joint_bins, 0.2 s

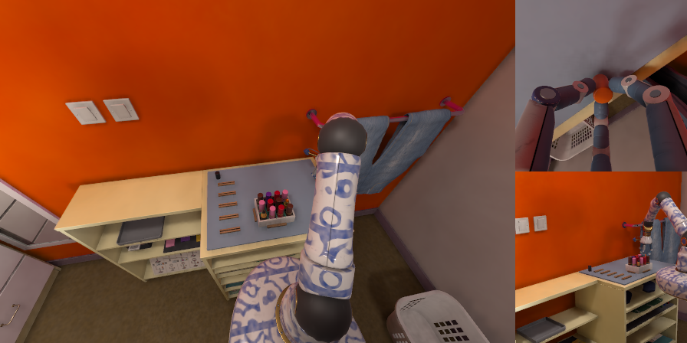R joints 18 44 -15 85 19 47 27, 559 -254 887, 12 0 -99, 37 -93 4, 20, tips 0 -16 147, 16 9 147, -17 10 147. Torso joints 527. Base. Camera 19 137 1551, 67 -12 -73, -18 -98 0

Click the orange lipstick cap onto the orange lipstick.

122 113 126 143 125 128 131 5 128 134 126 123 125 125 135 124 125 128 128 128 128
